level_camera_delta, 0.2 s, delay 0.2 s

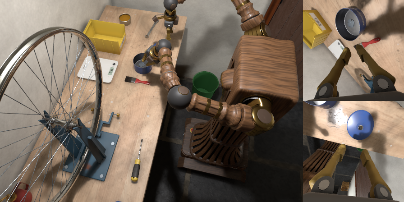R 82 957 985, 2 100 -1, 24 0 97, 42. L -51 964 789, -42 86 30, 70 51 -50, 16. Camera 1998, -2 87 49, 100 3 0

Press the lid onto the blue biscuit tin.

R462586525501500502500 L512475415499500499500
